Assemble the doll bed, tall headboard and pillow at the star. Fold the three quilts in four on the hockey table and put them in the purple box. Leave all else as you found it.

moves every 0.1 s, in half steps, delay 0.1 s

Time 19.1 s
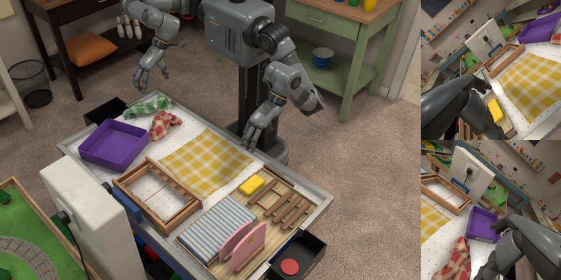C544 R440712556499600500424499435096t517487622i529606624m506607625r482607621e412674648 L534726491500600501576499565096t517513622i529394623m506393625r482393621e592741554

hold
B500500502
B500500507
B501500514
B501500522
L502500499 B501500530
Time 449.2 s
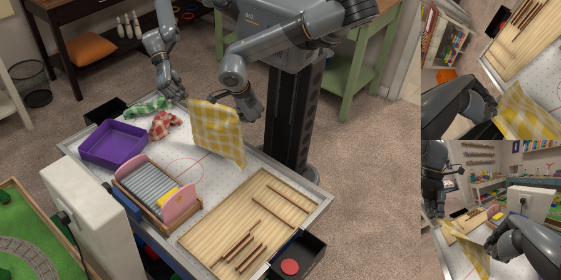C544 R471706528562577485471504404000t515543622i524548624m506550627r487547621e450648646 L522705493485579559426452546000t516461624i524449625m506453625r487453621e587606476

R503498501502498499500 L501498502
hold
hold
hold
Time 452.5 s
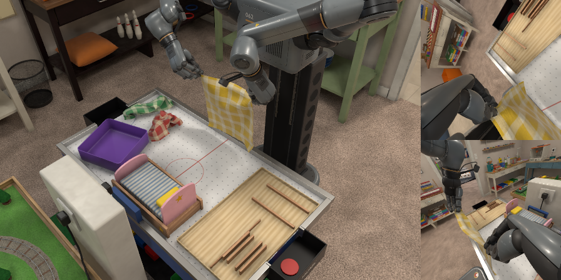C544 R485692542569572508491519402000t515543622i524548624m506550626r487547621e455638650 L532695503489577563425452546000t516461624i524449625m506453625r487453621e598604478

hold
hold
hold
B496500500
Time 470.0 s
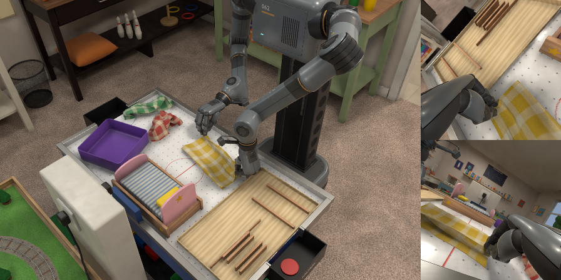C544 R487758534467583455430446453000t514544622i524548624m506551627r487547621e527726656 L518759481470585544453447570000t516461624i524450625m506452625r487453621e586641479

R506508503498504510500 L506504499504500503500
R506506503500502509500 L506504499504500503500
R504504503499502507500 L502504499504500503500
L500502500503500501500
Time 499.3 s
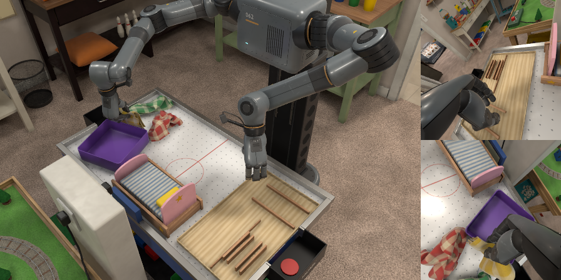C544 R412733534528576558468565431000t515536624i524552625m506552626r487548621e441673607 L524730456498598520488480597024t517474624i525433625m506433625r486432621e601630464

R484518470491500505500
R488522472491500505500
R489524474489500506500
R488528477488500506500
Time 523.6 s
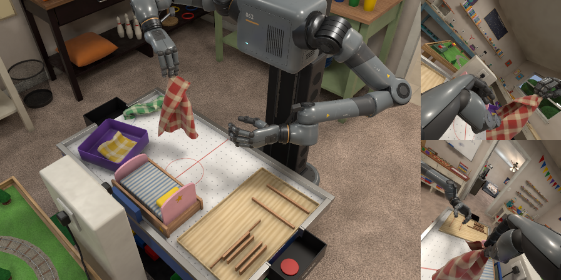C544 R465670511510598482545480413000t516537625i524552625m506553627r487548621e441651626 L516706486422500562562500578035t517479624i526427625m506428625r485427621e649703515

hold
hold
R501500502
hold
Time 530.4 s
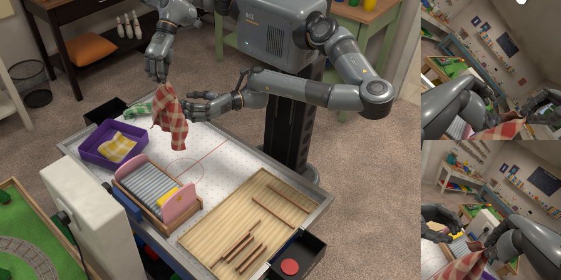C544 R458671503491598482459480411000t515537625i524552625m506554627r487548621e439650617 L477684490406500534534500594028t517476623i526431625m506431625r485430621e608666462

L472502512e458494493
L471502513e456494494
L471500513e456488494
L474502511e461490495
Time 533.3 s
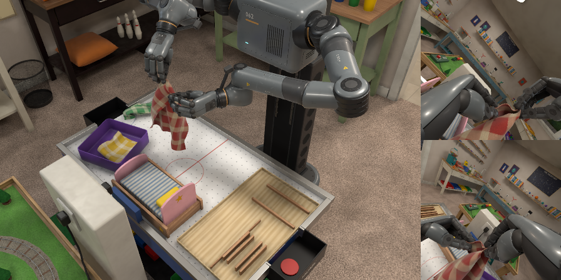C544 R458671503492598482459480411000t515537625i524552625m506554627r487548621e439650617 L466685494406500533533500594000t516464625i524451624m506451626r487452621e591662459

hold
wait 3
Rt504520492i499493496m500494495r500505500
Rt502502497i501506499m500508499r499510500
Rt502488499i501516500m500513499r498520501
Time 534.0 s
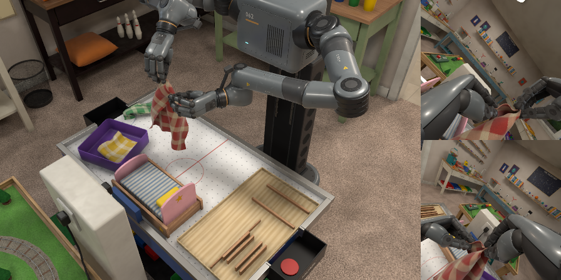C544 R458671503492598482459480411000t515538624i524553625m506555627r487550621e439650617 L466685494406500533533500594000t515462624i524451625m506451626r487452621e591662459

Rt502484500i501515500m500515498r499515500
Rt501484501i501514501r499508499
Rt500493500i501506500m500505499r499506499
Ri500502500
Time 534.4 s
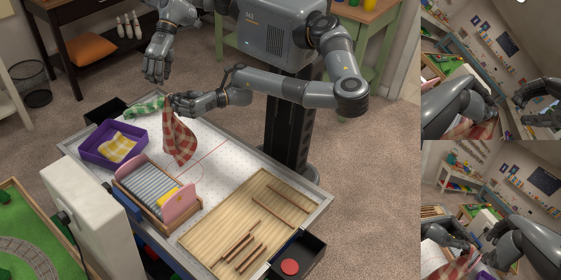C544 R458671503492598482459480411031t517523624i526570625m506570624r486567621e439650617 L466685494406500533533500594000t515462624i524451625m506451626r487452621e591662459

hold
hold
hold
hold
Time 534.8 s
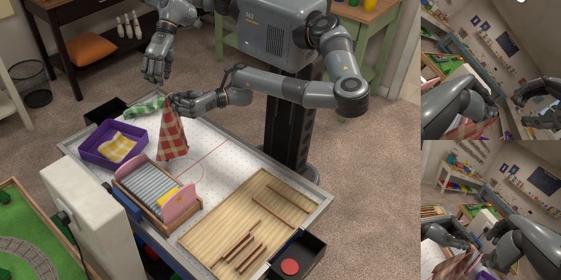C544 R458671503492598482459480411031t517523623i526570625m506570625r485570621e439650617 L466685494406500533533500594000t515462624i524451625m506451626r487452621e591662459

R498500505499500498500 L502498499499504498500e499476498
R496502509499498494500 L504494498497508499500e498452496
R492504515497498490500 L506490495496514497500
R490504519496498488500 L510490493495518494500
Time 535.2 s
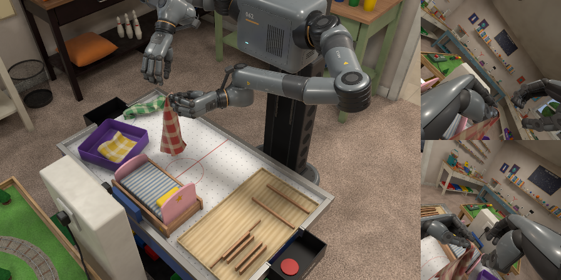C544 R457671504495598481459481411031t517523623i526570625m506570625r485570621e440650619 L466684494407501537537501593000t515462624i524451625m506451626r487452621e591657459

R490506523496496484500 L511488492494522492500
R486506525494496480500 L513486491492528493500
R484510526496496479500 L512484489492530493500
R485512528496496479500 L512484489491530491500e534462509
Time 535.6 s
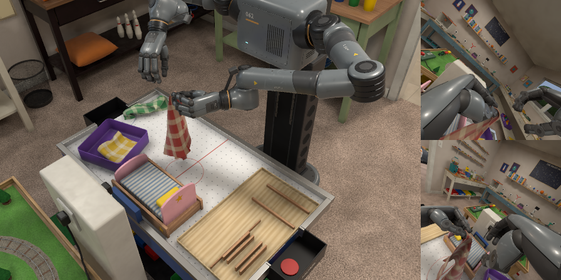C544 R455673509507597478459483410031t517523623i526570625m506570625r485570621e442649628 L469682493416508553553503585000t515462624i524451625m506451626r487452621e598650459

R486514525494496480500 L511484490493530490500e525460509
R486516525493494479500 L509484491493530490500e518470509
R488516524495494478500 L510482493492530493500e519486506
R490518523496496479500 L510484493492528493500
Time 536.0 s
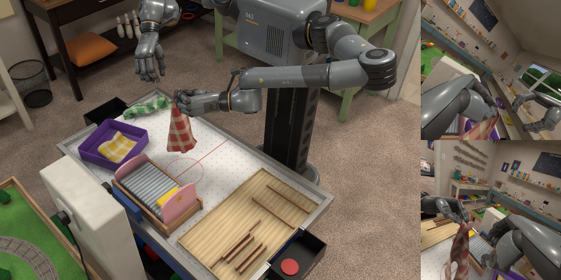C544 R453676514523594475461485409031t517523623i526570625m506570625r485570621e446647638 L472679491430517569571503571000t515462624i524451625m506451626r487452621e604642461

R493518522494496480500 L508486494491528491500
R493520522494496480500 L508486494491528491500
R492520520496496479500 L506486495491530491500e509566495
R493520517496496479500 L506484495491528491500
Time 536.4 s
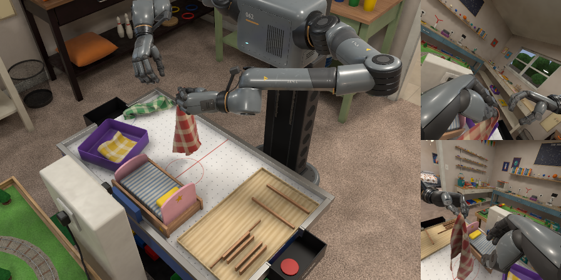C544 R451680520540588472462489408031t517523623i526570625m506570625r485570621e450644645 L475675490450527583586502551000t515462624i524451625m506450626r487452621e608651461

R495522516493496479500 L507484496492522493500
R498524517492498475500 L506482499488516495500
R500526518491502473500 L508482503485506497500
R499526516488506472500 L510480502482496500500
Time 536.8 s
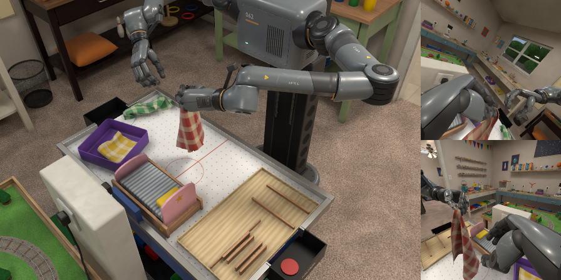C544 R451684522553579469462490408031t517523623i526570625m506570625r485570621e452643647 L476673490461535585591502541000t515462624i524451625m506450626r487452621e607654461

R499528516488506472500 L511482503480492501500
R499530516488506472500 L511484503480492501500
R499534516488506472500e504510507 L508484503479492499500
R499536516487506471500e501522506 L508482503479490499500
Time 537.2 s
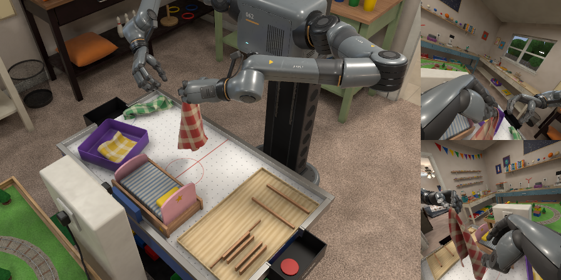C544 R452690525566563460456490411031t517523623i526570625m506570625r485570621e453644650 L478670490457547577589508545000t515462624i524451625m506450626r487452621e610645462

R501538515487506471500e502540512 L508482503480490501500
R503540514488506472500e503556514 L509482504482492500500
R503540514488506472500e506570515 L509482504482492500500e515474512
R502542512487506471500e511578517 L508482503480492501500
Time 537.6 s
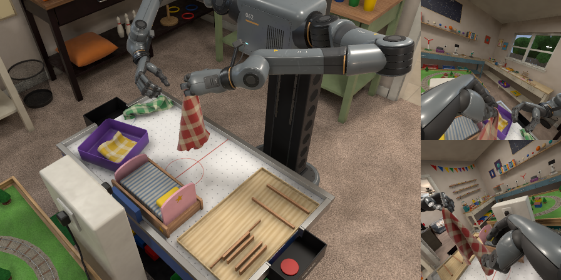C544 R452698528576544452450492414031t517523623i526570625m506570625r485570621e454652652 L480666490452557567586514549000t515462624i524451625m506451626r487452621e613636466

R503544514487506471500e517586516 L507482505480492501500
R505544513488506472500e525594514 L507484505480490501500
R506546511488506472500e531594511 L507482505480492501500
R507548510488506472500e535592507 L507482505482492500500
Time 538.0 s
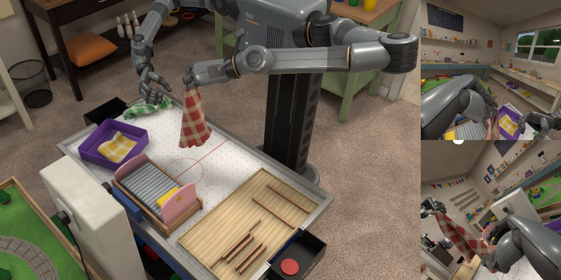C544 R453707531581522445445496417031t517523623i526570625m506570625r485570621e457671656 L481663491448566554582522552000t515462624i524451625m506451625r487452621e616634467

R506542508490504476500e538582503 L505484504484492499500
R505534509490504480500e536568499 L503488505487494500500
R505526504493502486500e529552499 L502490504489496501500
R504520503494502489500e521538498 L503494501491498500500
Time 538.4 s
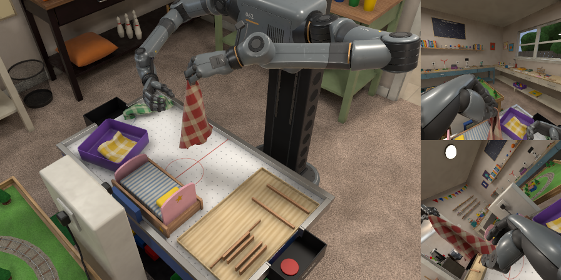C544 R454715533581504442441499419031t517523623i526570625m506570625r485570621e465688657 L482660491446572543580528553000t515462624i524451625m506451625r487452621e617634467

R503510501e513518500
Re504504500
hold
hold
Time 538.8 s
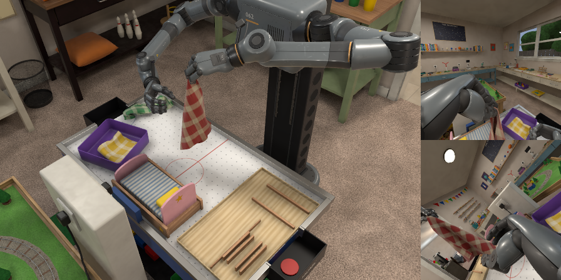C544 R454716533581500441441500419031t517523623i526570625m506570625r485570621e468693657 L482659491445573541579530553000t515462624i524451625m506451625r487452621e617634468

R500498500
hold
hold
hold
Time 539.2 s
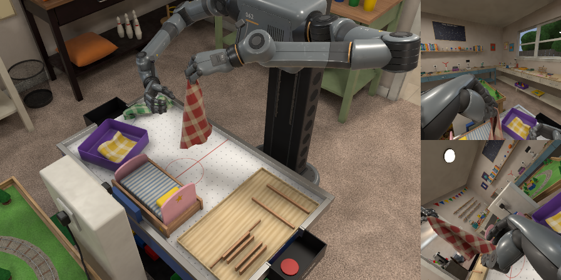C544 R454716533581500441441500419031t517523623i526570625m506570625r485570621e468693657 L482659491445573541579530553000t515462624i524451625m506451625r487452621e617634468

hold
hold
hold
hold
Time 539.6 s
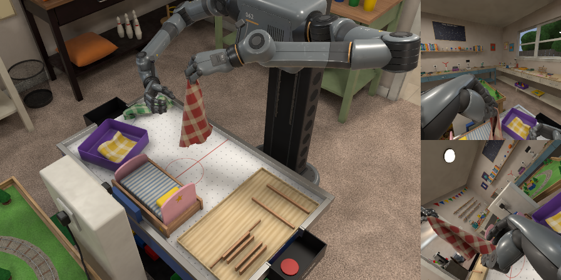C544 R454716533581500441441500419031t517523623i526570625m506570625r485570621e468693657 L482659491445573541579530553000t515462624i524451625m506451625r487452621e617634468

hold
hold
hold
hold
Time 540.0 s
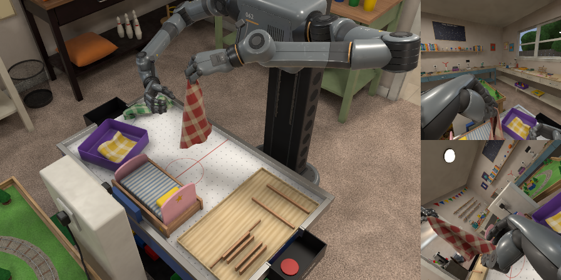C544 R454716533581501441441500419031t517523623i526570625m506570625r485570621e468693657 L482659491445573541579530553000t515462624i524451625m506451625r487452621e617634468

hold
hold
hold
hold
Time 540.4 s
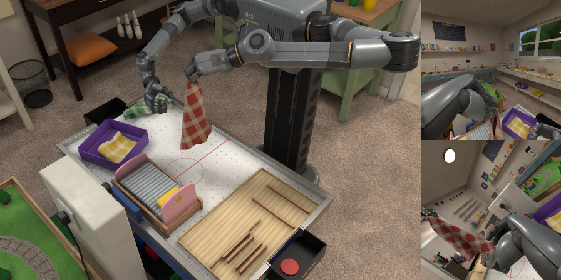C544 R454716533581501441441500419031t517523623i526570625m506570625r485570621e468693657 L482659491445573541579530553000t515462624i524451625m506451625r487452621e617634468

hold
hold
hold
hold
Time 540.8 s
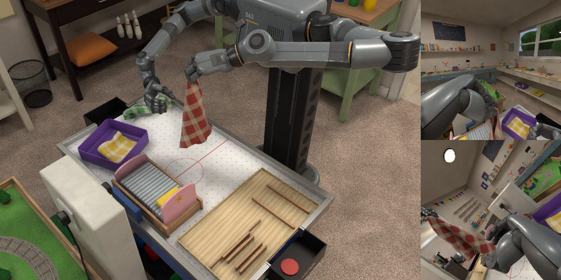C544 R454716533581501441441500419031t517523623i526570625m506570625r485570621e468693657 L482659491445573541579530553000t515462624i524451625m506451625r487452621e617634468

hold
hold
R504500495
R511498490e508512498
R518498482502502499500e512520496
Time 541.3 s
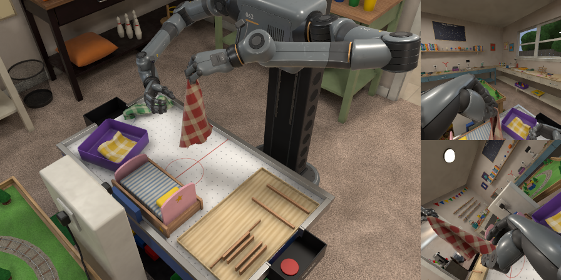C544 R455716532581501441441500419031t517523623i526570625m506570625r485570621e468693657 L482659491445573541579530553000t515462624i524451625m506451625r487452621e617634468

R524498476e513524495
R531496473e511524492
R535494468499502498500e511522490
R538496464e509522486
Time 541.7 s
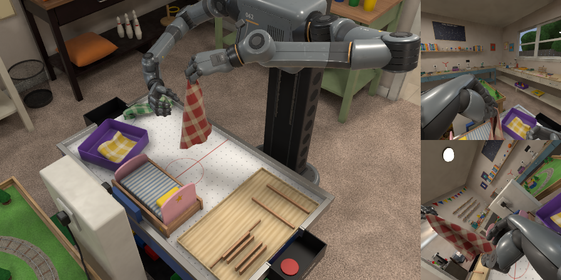C544 R460716528580501441441501420031t517523623i526570625m506570625r485570621e471698655 L482659491445573541579530553000t515462624i524451625m506451625r487452621e617634468

R535496464500502500500
R531496468500502500500
R527496475500502500500
R520498483
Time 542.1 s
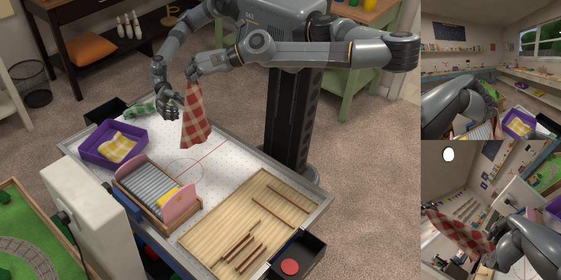C544 R467715520580500440440501420031t517523623i526570625m506570625r485570621e471701652 L482659491445573541579530553000t515462624i524451625m506451625r487452621e617634468

R514498488
R508500494
hold
hold
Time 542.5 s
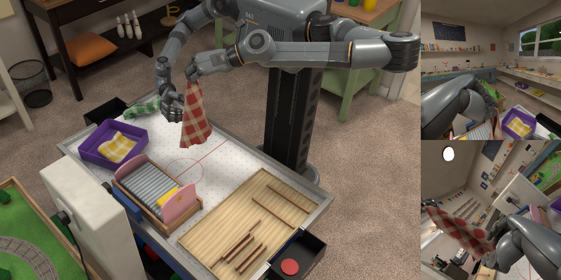C544 R471715517579500439439501421031t517523623i526570625m506570625r485570621e470701651 L482659491445573541579530553000t515462624i524451625m506451625r487452621e617634468

hold
R504500498
R506500495
R511498490
R516498487
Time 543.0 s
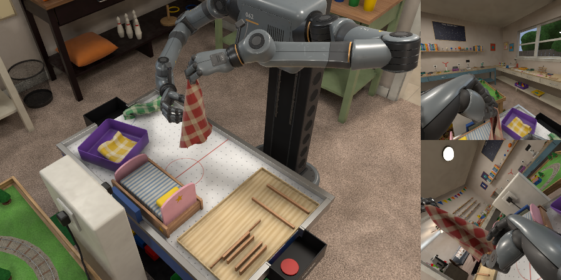C544 R471715517579500439439500421031t517523623i526570625m506570625r485570621e470701651 L482659491445573541579530553000t515462624i524451625m506451625r487452621e617634468

R520500483
R524498481
R526498480500498500500
R526498480
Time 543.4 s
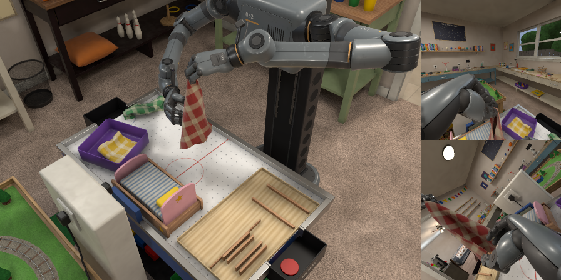C544 R475714513579500439439500421031t517523623i526570625m506570625r485570621e468702649 L482659491445573541579530553000t515462624i524451625m506451625r487452621e617634468

R525498478
R523500479499498503500
R522500482
R518498486
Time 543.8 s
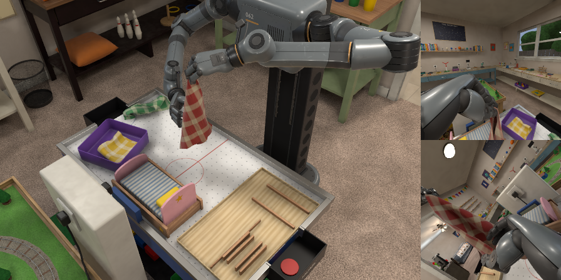C544 R481714509580500440440500420031t517523623i526570625m506570625r485570621e465702645 L482659491445573541579530553000t515462624i524451625m506451625r487452621e617634468

R513498491
R510498493
R504500495
hold
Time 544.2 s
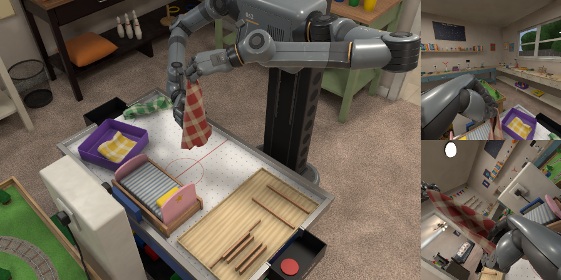C544 R484714506580500441441500420031t517523623i526570625m506570625r485570621e464702643 L482659491445573541579530553000t515462624i524451625m506451625r487452621e617634468

hold
hold
hold
hold
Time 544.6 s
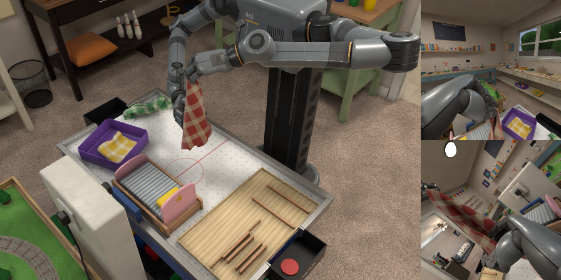C544 R484714506580500441441500420031t517523623i526570625m506570625r485570621e464702642 L482659491445573541579530553000t515462624i524451625m506451625r487452621e617634468

hold
Rt500503500i500497500m500497500r500498500
Rt500505500i500495500m500495500r500496500
Rm500495500r500496500
Rt500504500i500495500m500495500r500496500
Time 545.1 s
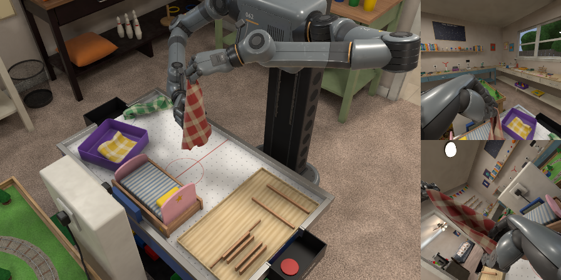C544 R484714506580500441441500420026t517525623i525568625m506568625r485569621e464702642 L482659491445573541579530553000t515462624i524451625m506451625r487452621e617634468

Rt500503500i500495500m500495500r500496500
Rt500503500i500495500m500495500r500496500
Rt500503500i499495500m500495500r500496500
Rt500503500i499495500m500495500r500496500
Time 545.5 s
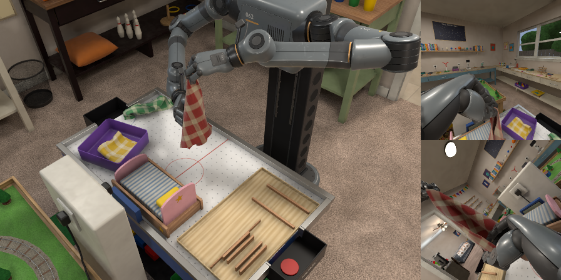C544 R484714506580500441441500420015t517530623i525561625m506561625r486563621e464702642 L482659491445573541579530553000t515462624i524451625m506451625r487452621e617634468

Rt500504500i499495500m500495500r500496500
Ri499494500m500495500r500495500
Rt500504500i499494500m500495500r500495500
Rt500504501i499494500m500495500r500495500
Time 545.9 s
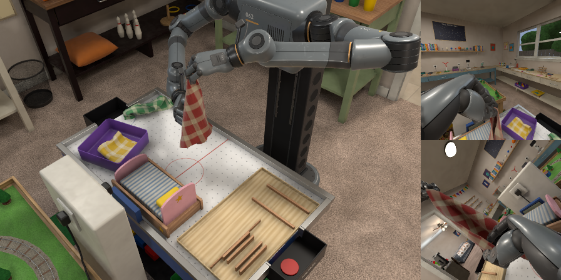C544 R484714506580500441441500420005t517534623i524555625m506555625r486558621e464702642 L482659491445573541579530553000t515462624i524451625m506451625r487452621e617634468

Rt500504500r500495500
Rt500505500i500495499m500494500r500495500
Rt500507500r500495500
Rr500495500
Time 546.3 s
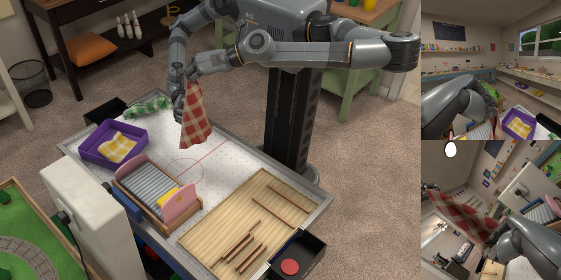C544 R484714506580500441441500420000t517536624i524552625m506550625r487552621e464702642 L482659491445573541579530553000t515462624i524451625m506451625r487452621e617634468

Rt500509497i500494498m500497498
Rt502518493i499489495m500494496
Rt503527489i499484493m500491495
Rt504529488i499483492
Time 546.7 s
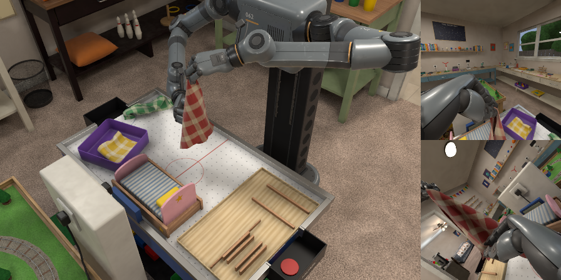C544 R484714506580500441441500420000t516537625i524551625m506549625r487548621e464702642 L482659491445573541579530553000t515462624i524451625m506451625r487452621e617634468

Ri499483493
hold
hold
hold
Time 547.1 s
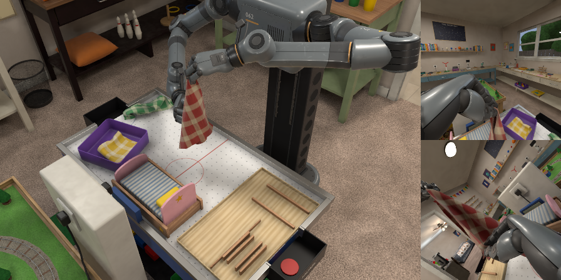C544 R484714506580500441441500420000t516538624i524550625m506548625r487548621e464702642 L482659491445573541579530553000t515462624i524451624m506451625r487452621e617634468

hold
hold
hold
hold
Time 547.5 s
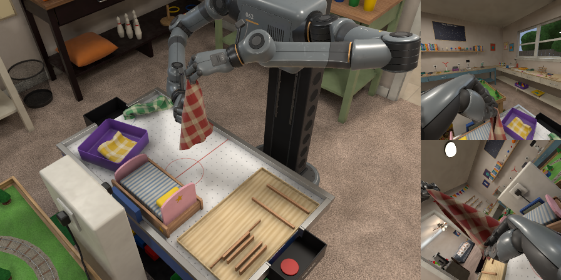C544 R484714506580500441441500420000t516538624i524550625m506548625r487548621e464702642 L482659491445573541579530553000t515462624i524451624m506451625r487452621e617634468

hold
hold
hold
R498498505501496502500 L504500500502502499500
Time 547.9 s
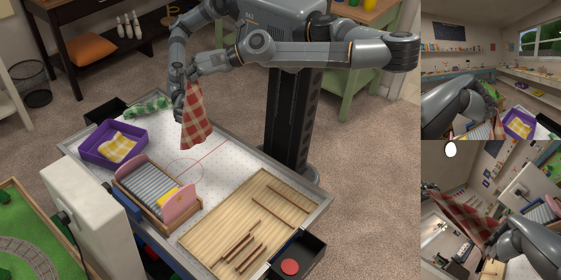C544 R484714506580500441441500420000t516538624i524550625m506548625r487548621e464702642 L482659491445573541579530553000t515462624i524451624m506451625r487452621e617634468

R493494513503494505500 L511502499503504496500
R490492519506492508500 L519504497503508494500
R486488525507490510500e478458514 L524506499503510494500
R485484532507486514500e480454517 L530510498506512490500
